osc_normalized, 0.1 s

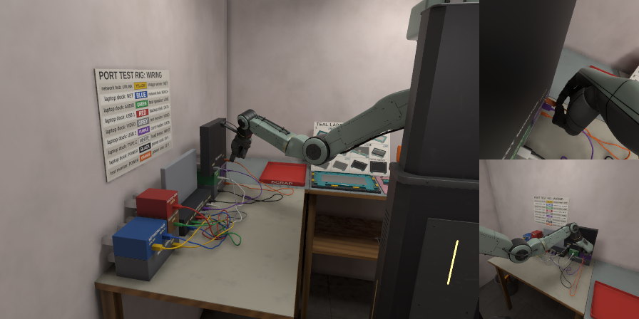R 494 682 137, -8 32 -95, 100 4 -7, 0, tips 21 45 129, 25 63 132, 8 55 76, -13 52 68. Base. Camera -871 312 545, 94 23 -27, 24 -97 1

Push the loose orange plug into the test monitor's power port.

[-0.004, -0.004, 0.009, 0.019, 0.003, -0.015, 1.00, 0.000, 0.000, 0.000, 0.000, 0.000, 0.000, 0.000, 0.000, 0.000, 0.000, 0.000, 0.000, 0.000, 0.000, 0.000]
